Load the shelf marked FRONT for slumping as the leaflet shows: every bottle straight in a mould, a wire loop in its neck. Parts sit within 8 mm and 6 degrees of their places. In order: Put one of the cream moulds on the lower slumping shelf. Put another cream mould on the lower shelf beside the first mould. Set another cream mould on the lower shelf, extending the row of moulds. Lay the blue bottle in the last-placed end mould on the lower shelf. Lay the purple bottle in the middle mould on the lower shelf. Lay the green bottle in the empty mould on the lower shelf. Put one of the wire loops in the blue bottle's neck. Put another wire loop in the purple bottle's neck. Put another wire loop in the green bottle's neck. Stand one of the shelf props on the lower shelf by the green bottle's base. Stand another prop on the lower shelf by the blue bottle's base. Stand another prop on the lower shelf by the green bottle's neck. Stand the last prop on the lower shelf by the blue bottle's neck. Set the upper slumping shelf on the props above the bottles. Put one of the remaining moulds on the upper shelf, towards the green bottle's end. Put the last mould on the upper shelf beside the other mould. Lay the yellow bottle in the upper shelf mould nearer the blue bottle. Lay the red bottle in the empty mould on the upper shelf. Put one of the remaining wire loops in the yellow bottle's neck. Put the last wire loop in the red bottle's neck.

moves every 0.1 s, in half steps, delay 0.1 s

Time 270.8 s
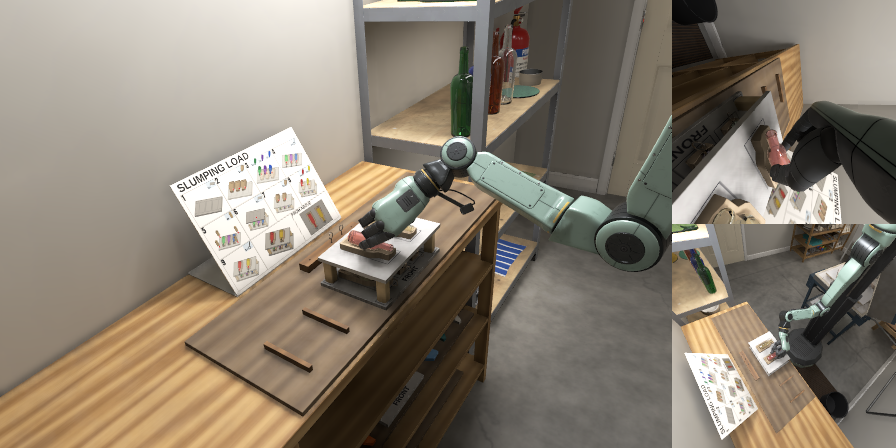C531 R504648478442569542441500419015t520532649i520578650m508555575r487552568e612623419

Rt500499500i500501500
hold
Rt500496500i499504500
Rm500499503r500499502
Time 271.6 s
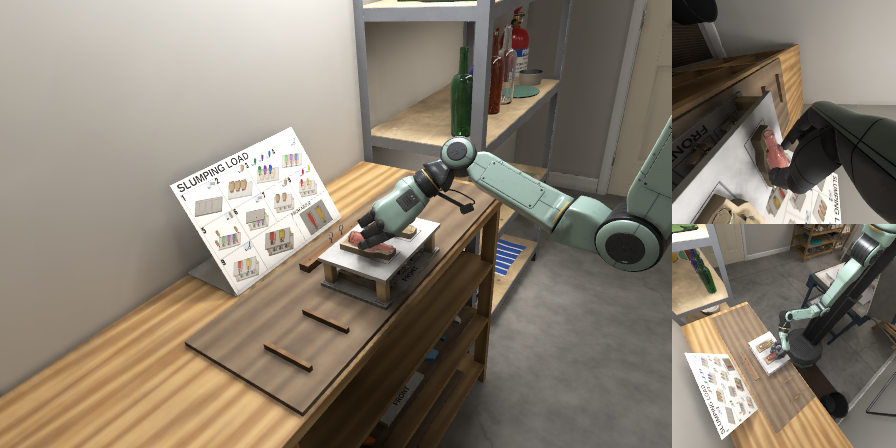C531 R504648478442569542441500419022t519528649i520584650m508553581r487549574e612623419

Rm500500503r500500504
Rm500500503r500500502
Rt500501500
R497492497500502500500m500500502
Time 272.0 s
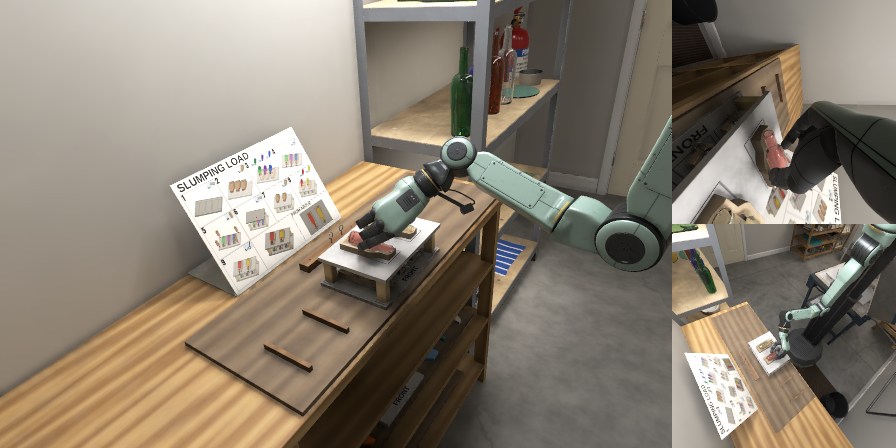C531 R504648478442569542441500419022t519528649i520584650m508553586r487549579e612623419

R497474497m500500502
R493460507499510499500
R483454525497528494500m500499502
R475466541493544493500
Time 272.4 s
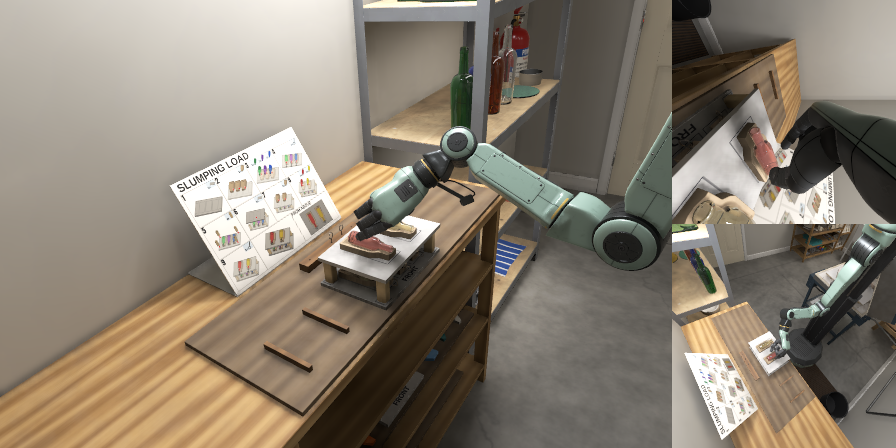C531 R503641480445570546436500424021t520528649i520584650m508553588r487549579e611623420

R471486550490556493500
R468502556490560493500
R469512557492562494500
R468518559490562496500
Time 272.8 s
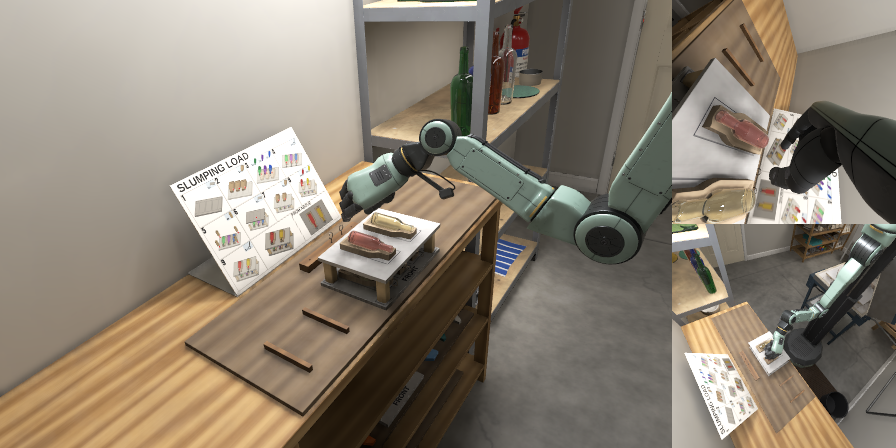C531 R498638492472576558410500457021t520528649i520584650m508552589r487549579e604621423

R468522559489562497500
R469524560490562498500
R471526562490562501500
R471526562490560501500
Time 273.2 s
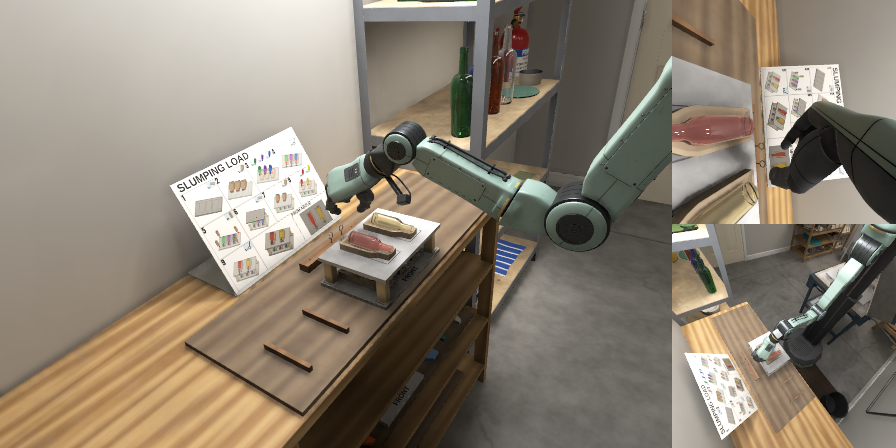C531 R493643506502582557400500504021t520528649i520584650m508552589r487549579e592616427

R471528559489558503500
R475530555490554504500
R479530548493546504500
R484528538494536503500
